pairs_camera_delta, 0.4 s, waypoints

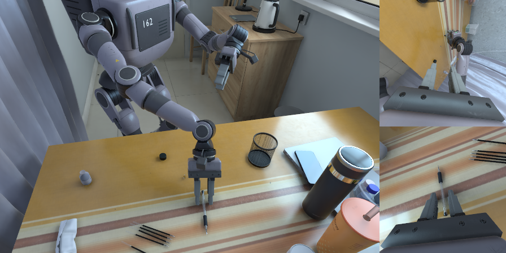R 42 219 666, 0 100 8, -100 0 -5, 28. L 107 -152 795, -35 92 -19, -20 -27 -94, 32. Camera 624, 3 -75 -66

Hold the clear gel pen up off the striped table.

R: position x=+0 y=+3 z=+3
